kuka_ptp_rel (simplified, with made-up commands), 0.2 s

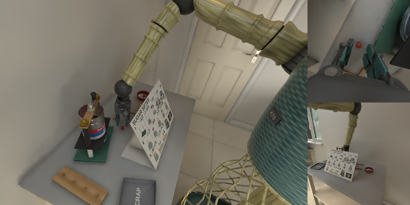R joints 105 21 28 95 -71 -34 129, 743 -176 66, 0 0 -100, 96 29 0, 38. Torso joints 799. Base. Camera 488 408 720, 12 -78 -61, -96 -26 14

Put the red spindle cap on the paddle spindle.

PTP_REL {A1 -1.03, A2 -0.38, A3 -0.30, A4 -0.92, A5 0.02, A6 0.64, A7 -0.22}
